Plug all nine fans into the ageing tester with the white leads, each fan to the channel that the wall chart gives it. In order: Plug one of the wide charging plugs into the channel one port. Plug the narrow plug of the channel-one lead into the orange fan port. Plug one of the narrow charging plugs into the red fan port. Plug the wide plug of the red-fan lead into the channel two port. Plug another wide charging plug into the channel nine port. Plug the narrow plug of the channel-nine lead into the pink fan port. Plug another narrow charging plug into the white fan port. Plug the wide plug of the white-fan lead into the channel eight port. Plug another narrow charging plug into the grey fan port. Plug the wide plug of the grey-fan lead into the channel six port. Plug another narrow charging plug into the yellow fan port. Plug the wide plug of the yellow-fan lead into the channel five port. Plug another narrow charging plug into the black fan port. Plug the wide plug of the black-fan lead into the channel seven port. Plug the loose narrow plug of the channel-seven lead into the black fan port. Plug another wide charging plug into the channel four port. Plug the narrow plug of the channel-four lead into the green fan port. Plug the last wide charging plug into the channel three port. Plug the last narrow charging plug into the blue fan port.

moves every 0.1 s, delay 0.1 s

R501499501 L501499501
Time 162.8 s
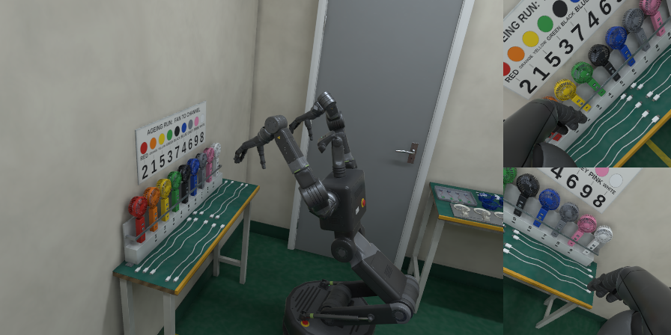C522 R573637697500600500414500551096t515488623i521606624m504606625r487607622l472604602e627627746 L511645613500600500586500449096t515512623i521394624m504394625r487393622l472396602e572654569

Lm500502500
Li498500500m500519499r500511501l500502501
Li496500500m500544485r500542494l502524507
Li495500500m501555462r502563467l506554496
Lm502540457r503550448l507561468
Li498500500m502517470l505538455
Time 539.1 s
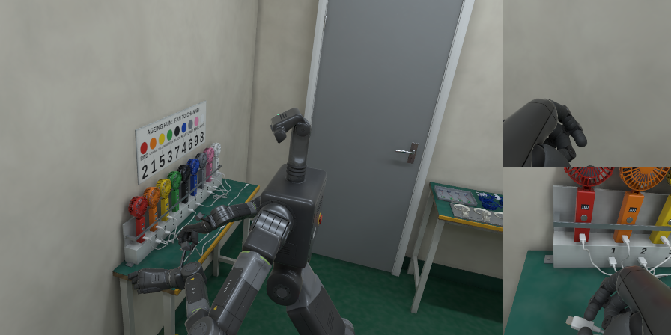C522 R447728574466588466429499570002t517534607i518557609m507545564r490543557l478542552e531704630 L420716505447566553584534542012t517472607i517434608m507457574r490459566l479461559e489685416

R518499552500512501500t501507497i502493496m500501499e530486527
R518500552500512500500t501504498i501495497e531485526
R518501552500512500500i499496498m500500501r500500501e532484523
R518500552500512500500m500499502r500499501l501499501e531482522
R518499552501512500500m500499503r500499502e531480521
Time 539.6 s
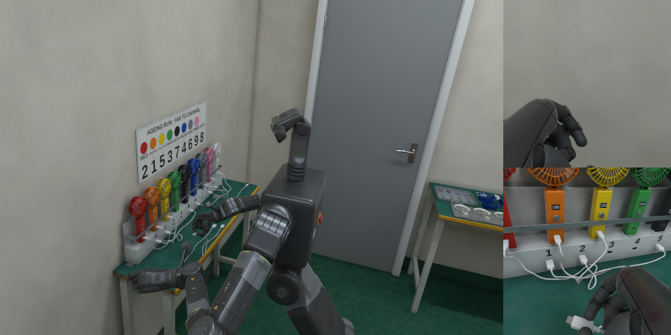C522 R456728600459587474445499584002t518534607i518557609m507545563r490543557l478542551e547697643 L420716506447566553584534542012t517472607i517434608m507457574r490459566l479461559e489685416

R518499552501512500500i501496498l500499501e529478520
R518500552500512500500e528476518
R518501552500512500500e527475516
R516500553501512500500e525474514
R512500553501513500500e518476512
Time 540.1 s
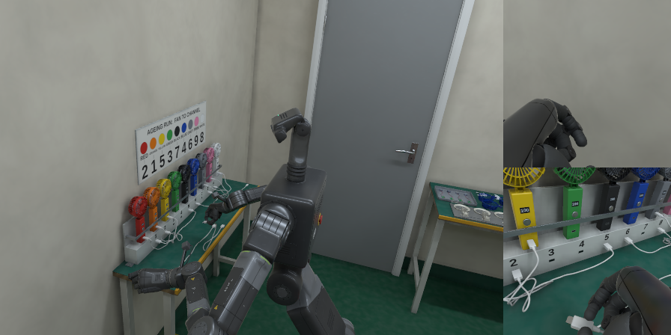C522 R465728627454587483464499593002t518534606i519557609m507544566r490542558l478541553e562686653 L420716506447566553584534542012t517472607i517434608m507457574r490459566l479461559e489685416

R505499552500514500500
R496500550500516500500
R487499546501518500500
R479500542501519500500t500504498l501500501
R474500540501520500500t500505498i501495497l501500500
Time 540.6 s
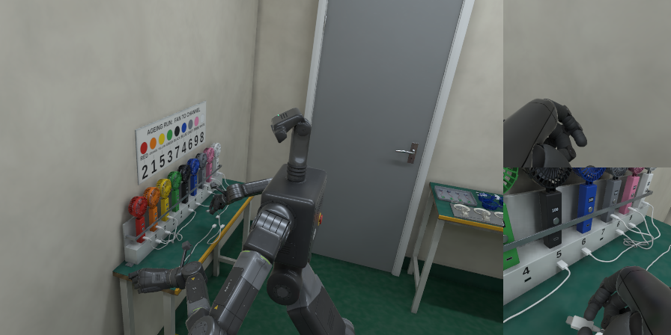C522 R464728653451587497490498599002t518534606i519557609m507544566r490542558l478541553e565680656 L421716506447566553584534542012t517472607i517434608m507457574r490459566l479461559e489685416

R471500540501520500500t500504498m500500499r500500499
R471500538501519500500t501505498e461513489
R474501534501517500500i501494497m500501498r500501498l500501499
R479503529501515500500t501506497
R482507525501514501500t500507496i501493496l500501499
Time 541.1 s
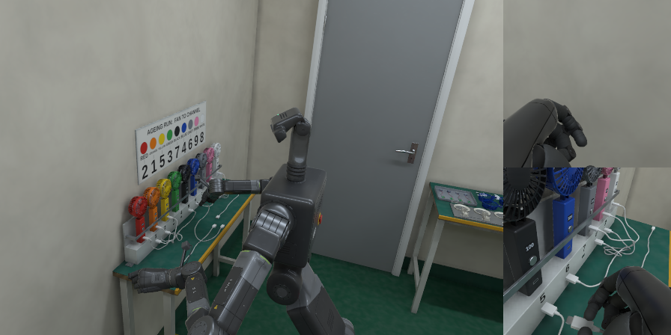C522 R451729673453587513522498598002t518534606i519557608m507545564r490542557l478541552e548687651 L420716506447566553584534542012t517472607i517434608m507457574r490459566l479461559e489685416

R483509523501513501500t500508496i501492496m500500499
R487509518500510500500
R491507513500507500500r500500499
R495503507501504500500t501507497i501493496
Rt501504498i501495497
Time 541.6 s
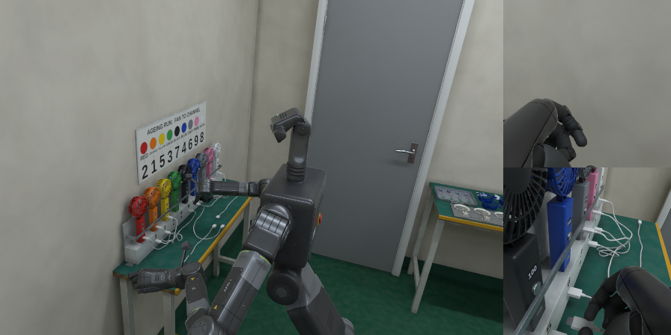C522 R444734683455587521539498592002t517534606i518557609m507545563r490543556l478542551e535690645 L420716506447566553584534542012t517472607i517434608m507457574r490459566l479461559e489685416

Ri501496498m500500501r500500501
Rm500499502l500499501
Rr500499502
Rm500500502l501499501
Rt500505498i501495497l501500501
R497499501t500508497i501492496m500500501
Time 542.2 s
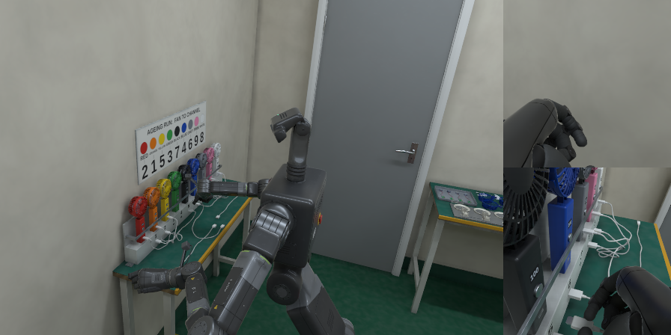C522 R444733683455587522540497592002t518534606i519557609m507544565r490542558l478541552e534690645 L420716506447566553584534542012t517472607i517434608m507457574r490459566l479461559e489685416

R492499502499501500500t501510495i502490494m500500499r500501499
R488499503m500500498l500500499
R486499504500501499500r500501498l500501498
R488499504t501510495m500500498
R491499502500500499500
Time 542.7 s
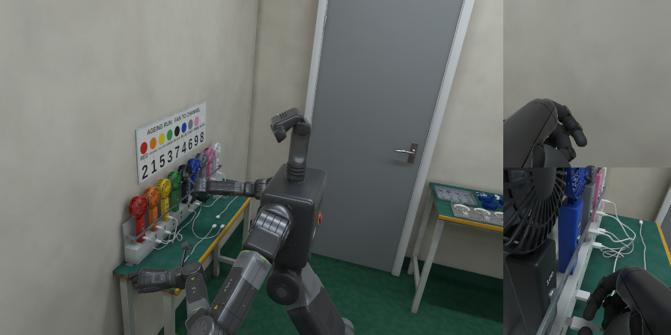C522 R440734684456587522541497591001t518534606i520557609m507545564r490543557l478541552e529690643 L420716506447566553584534542012t517472607i517434608m507457574r490459566l479461559e489685416

hold
R499498501
hold
hold
hold
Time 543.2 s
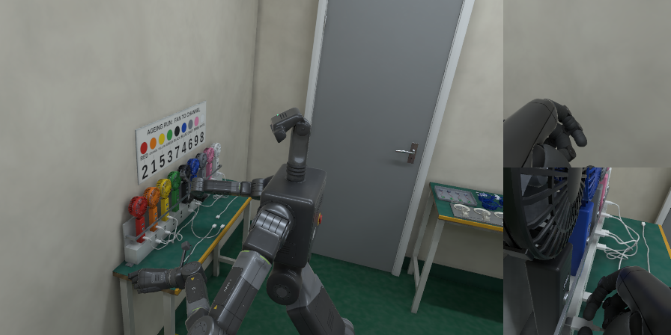C522 R437733685457588522541497591001t518534606i520557609m507545563r490543556l478542551e526689642 L420716506447566553584534542012t517472607i517434608m507457574r490459566l479461559e489685416

hold
R501499499
hold
R501499499
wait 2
R499499501
R498498502
R498498502
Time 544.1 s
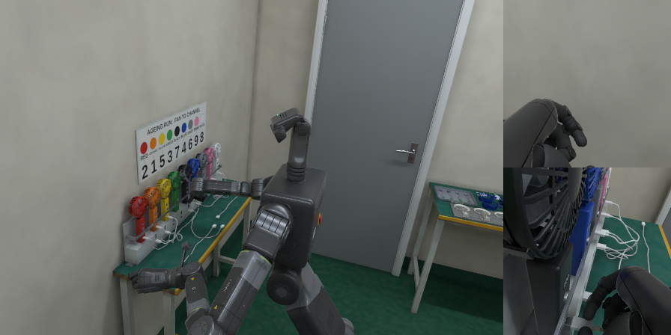C522 R437733685457588522541497591001t518534606i520557609m507545563r490543556l478542551e526689642 L420716506447566553584534542012t517472607i517434608m507457574r490459566l479461559e489685416

R498498501
hold
Rt503511494i501489493
Rt503513493i501487492
Rt503515492i501486491
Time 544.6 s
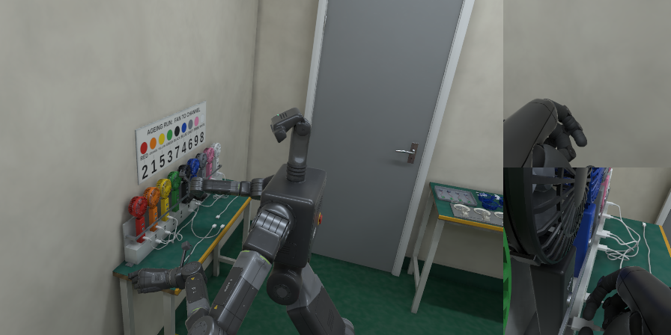C522 R437733685457588522541497591001t517534606i521557609m507545563r490543556l478542551e525689641 L420716506447566553584534542012t517472607i517434608m507457574r490459566l479461559e489685416

Rt503517491i501484489
hold
Rt503513493i501488492m500501499r499501499
Rt503510495i501490494
Rt503512494i499488492
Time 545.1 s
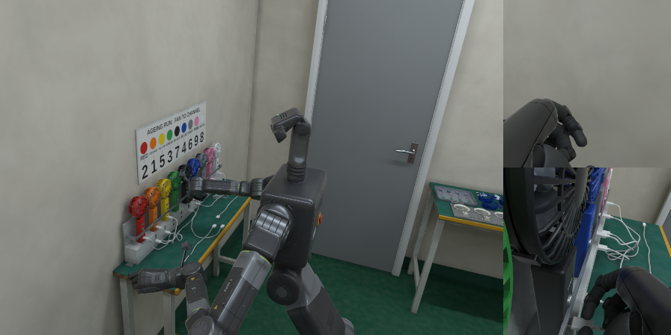C522 R437733686457588522541497591001t517535607i524556609m507545562r490543556l478542551e525689641 L420716506447566553584534542012t517472607i517434608m507457574r490459566l479461559e489685416

Ri497488492
Rt504510495i499490494
R498499500499501501500t504512493i497488491m500500501
R497499501498503502500t504511494i499489493
R497499501498504503500
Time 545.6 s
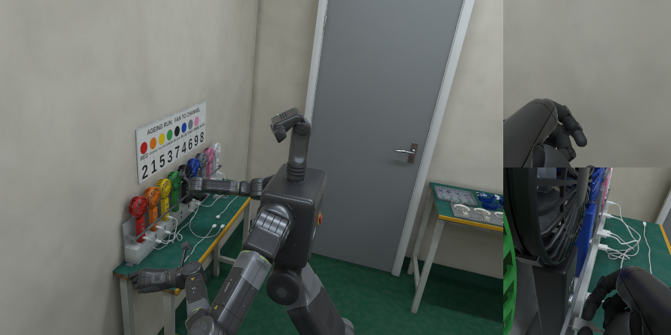C522 R436733685457587522542498591002t518534607i520557609m507546562r490544556l478542551e525689641 L420716506447566553584534542012t517472607i517434608m507457574r490459566l479461559e489685416

R496499501498504503500t503514493i500487492
R494499501498504503500t504516492i498485490
R494499501498504503500t505517490i499484488
Rt505519489i502482487
R497498501499501501500t505522486
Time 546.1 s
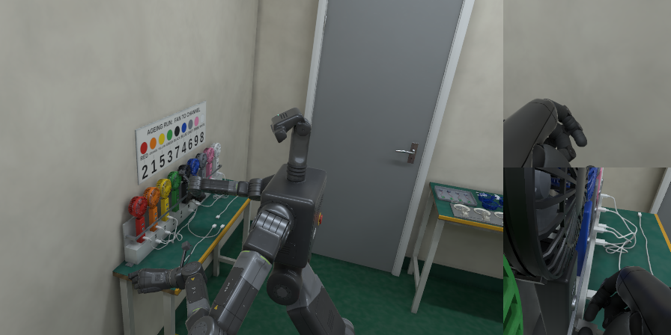C522 R435733685454586522548503588002t517534607i518557609m507546563r490544556l478542551e522689640 L420716506447566553584534542012t517472607i517434608m507457574r490459566l479461559e489685416

hold
Ri504481486
hold
R499499501t505518489i504484489
R502498500t505515491i503486491
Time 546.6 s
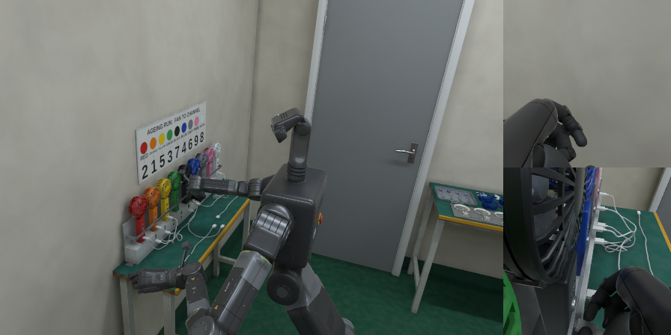C522 R435733685454586521548504588002t518534607i519557609m507546563r490544556l478542551e522689640 L421716506447566553584534542012t517472607i517434608m507457574r490459566l479461559e489685416

R506499499t504514492i502488492
R510499498t503512493i502490493e510500507
R512499497t501510495i500490494
R512499496t500506497i496494495
R512499496t499504498i499495497
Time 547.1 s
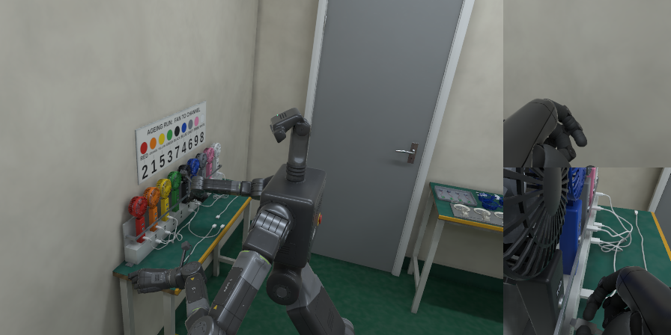C522 R438733684454586522548504588002t520534607i520557609m507546563r490544556l478542551e526689642 L420716506447566553584534542012t517472607i517434608m507457574r490459566l479461559e489685416

R511499496m500499501r500499501l500499501
R508500498i500496498
R504499499m500499502r500499502
Rl501500501
hold
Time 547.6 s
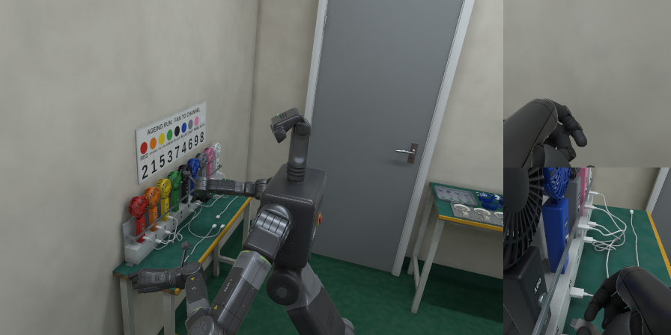C522 R442733683454586521548504588002t519534607i518557609m507544564r490542557l478541552e531690643 L420716506447566553584534542012t517472607i517434608m507457574r490459566l479461559e489685416

hold
R506498498i501497498m500500501
R514495495r500500501l500499501
R524492492t500504498m500500502
R531490490r500499501
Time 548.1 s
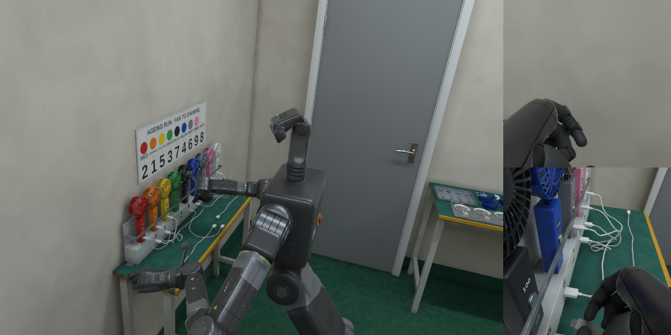C522 R446732682454586522548504588001t519534607i519557609m507544566r490542559l478541553e533691644 L420716506447566553584534542012t517472607i517434608m507457574r490459566l479461559e489685416

R530495492500496498500l501500501
R524503495499491495500i500496498e527493512
R516511499499487493500t499505498e522491511
R509515501499485493500t499503498i500497498
R506518502499484492500
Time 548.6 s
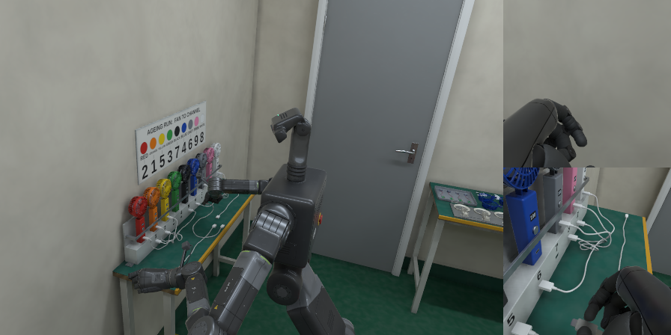C522 R458733679457589515536501593001t518534607i518557609m507544567r490541559l479540554e547689649 L420716506447566553584534542012t517472607i517434608m507457574r490459566l479461559e489685416

R504517502499485493500m500500501r500500501
R502516501499490495500
R502514501500495498500
R501514501
R501514500
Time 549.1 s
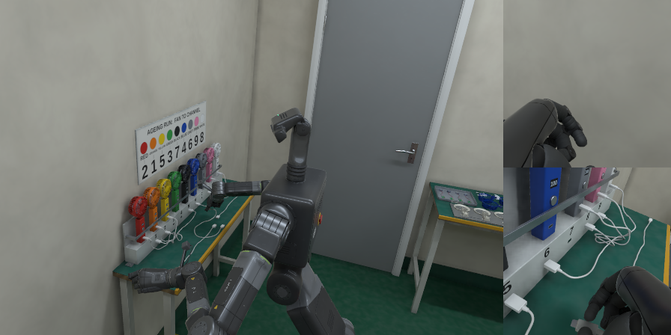C522 R459742679463593507519500598002t518534606i518557608m507544568r490541560l479540554e551688651 L420716506447566553584534542012t517472607i517434608m507457574r490459566l479461559e489685416

R500515500
R500515500
R500516499
R500515499
R500515500
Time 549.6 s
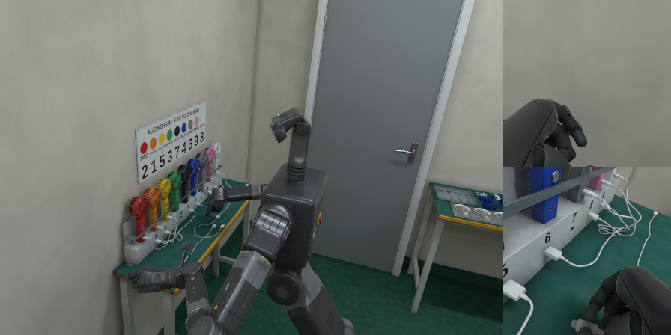C522 R459750679463593507519500598002t518534606i518557608m507544568r490541560l479540554e550691649 L420716506447566553584534542012t517472607i517434608m507457574r490459566l479461559e489685416

R500515500
R501514500
R500511499
R500507499
hold
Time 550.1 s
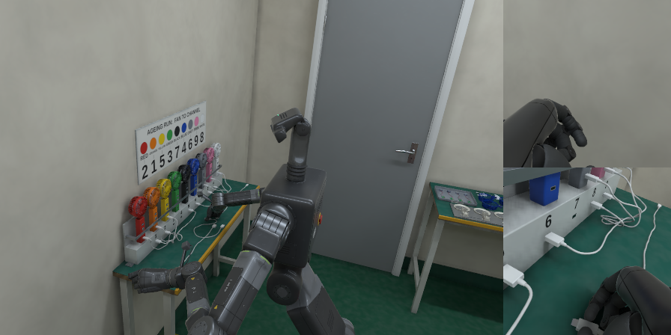C522 R459756680463593507519500598002t518534606i518557608m507544568r490541560l479540554e549694646 L420716506447566553584534542012t517472607i517434608m507457574r490459566l479461559e489685416

hold
Rt500504499i501495499
Rm500500499r500500499
Rt500502499i500497499
Rt500500499i500500499m500500501r500500501
Rt500499500i500501499m500500501r500500501
Rt500498500i500502500
Rt500497501i500503500
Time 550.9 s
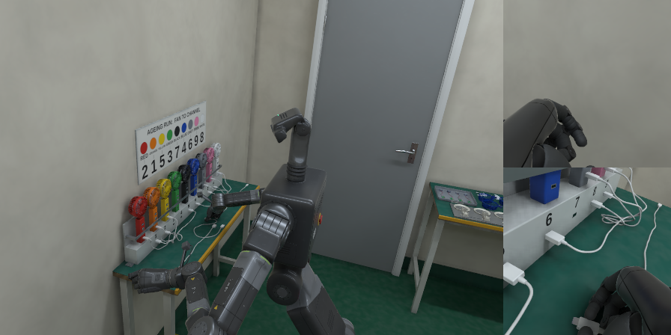C522 R459757679463593507519500598002t518534605i518558608m507544568r490541560l479540554e549694646 L420716506447566553584534542012t517472607i517434608m507457574r490459566l479461559e489685416

Rt500496500i499503500
R500500500t500497500i499504500
Rt500499500
hold
hold
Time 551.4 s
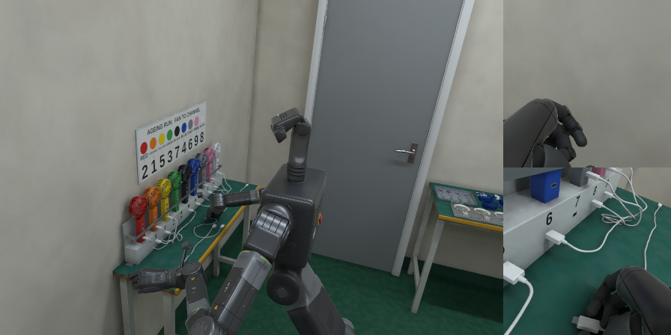C522 R459757679463593507519500598009t518530606i518563608m507544568r490541560l479540554e549694646 L420716506447566553584534542012t517472607i517434608m507457574r490459566l479461559e489685416

Rr500500499
hold
R500497500e500496503
R500493500
R500488500500500500500
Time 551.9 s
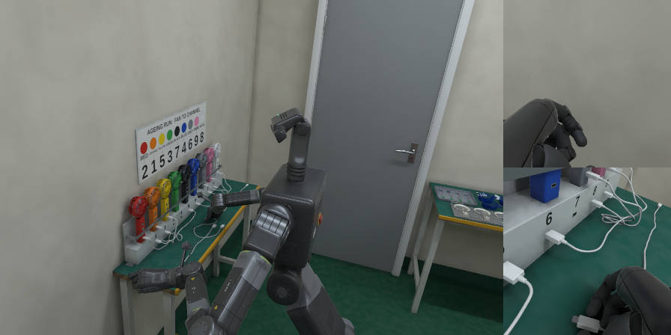C522 R460756679463593507519500598009t518530606i518564608m507544568r490541560l479540554e549693646 L420716506447566553584534542012t517472607i517434608m507457574r490459566l479461559e489685416

R500486500i500501500m500500502r500500502l500500502
R500488501m500499504l500499504
Rm500499505l500499504
Rr500500502
Rt499500501m500500502r500500502l500500502
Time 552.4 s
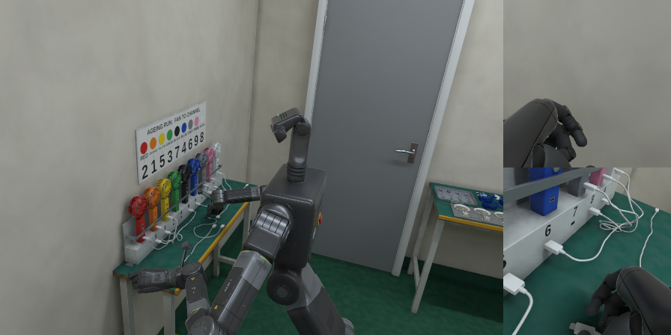C522 R460752680463593507519500598009t518530606i518565608m507543572r490541562l478539558e550691648 L420716506447566553584534542012t517472607i517434608m507457574r490459566l479461559e489685416

Rr500500502
R501499499r500500502
R504497499500500499500
R509494499499499497500r500499501
R516490499499498495500r500499501
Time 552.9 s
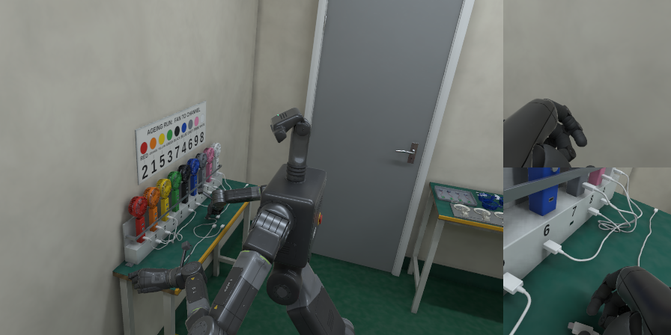C522 R461751679464593507519500598009t517530607i518565608m507543574r490541565l478539560e550691648 L420716506447566553584534542012t517472607i517434608m507457574r490459566l479461559e489685416

R521488499499498493500
R519489499499498494500
R513492499499498496500
R507496499499499498500
hold
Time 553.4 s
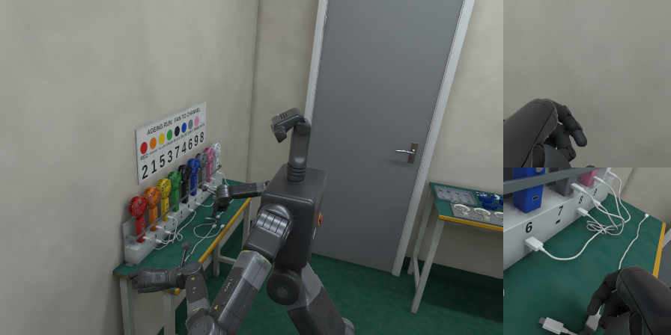C522 R469747679472596504515500599009t517530607i518565608m507543574r490540566l478539560e556687652 L420716506447566553584534542012t517472607i517434608m507457574r490459566l479461559e489685416

hold
hold
R496503500500499501500
R491507500501498503500
R486513500501497506500
R484516500501497508500
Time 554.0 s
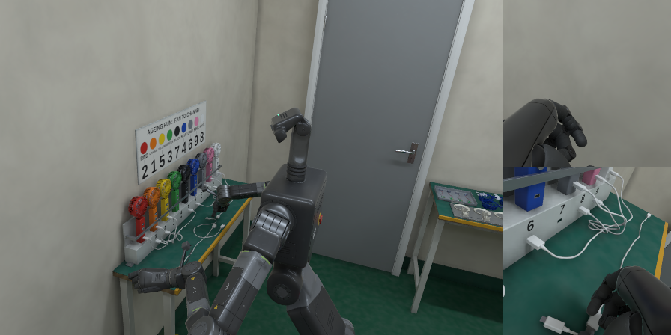C522 R468748679471596504514500599009t517530607i518565608m507543574r490540566l478539560e556687651 L420716506447566553584534542012t517472607i517434608m507457574r490459566l479461559e489685416

R488515500501498506500
R493511500
R496508500
R497508500500500501500
R498508500
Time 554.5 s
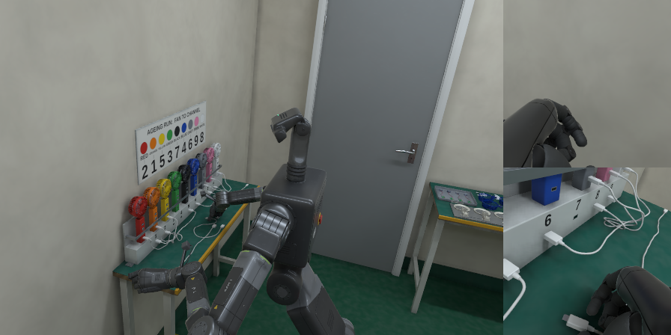C522 R462755679463593504512500599009t517530607i518565608m507543574r490540566l478539560e553691648 L420716506447566553584534542012t517472607i517434608m507457574r490459566l479461559e489685416

R499507500e497500500
hold
Rr500500501
hold
hold
Rt500505500i500495500
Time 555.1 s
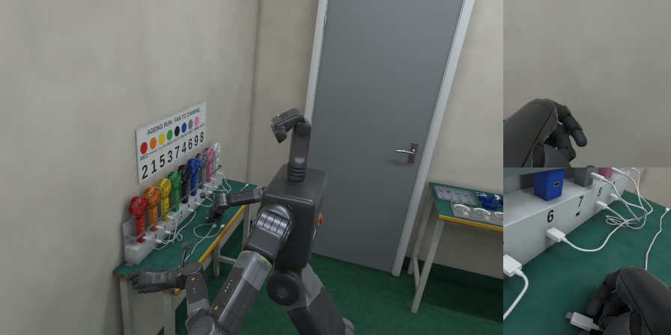C522 R462757679463593505512499599009t517530607i518565608m507543574r490540566l478539560e552692648 L421716506447566553584534542012t517472607i517434608m507457574r490459566l479461559e489685416

hold
Ri501494500
Ri501494500
Rt500497499i500499499
Rt500500498i500497497r500500499l501500499
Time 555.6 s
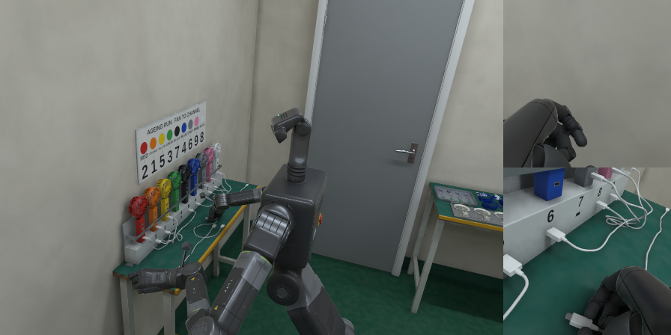C522 R462757679463593505512499599002t517534607i518559609m507543574r490540566l478539560e552692648 L421716506447566553584534542012t517472607i517434608m507457574r490459566l479461559e489685416

Rt501504497i501496496m500500497r500500497l501500497
Rt501506497i501495497
Rm500500497r500500497
Rt501506498i501494499m500500497r500500497l501500498
R499501499t500506498m500500497r500500497l501500498
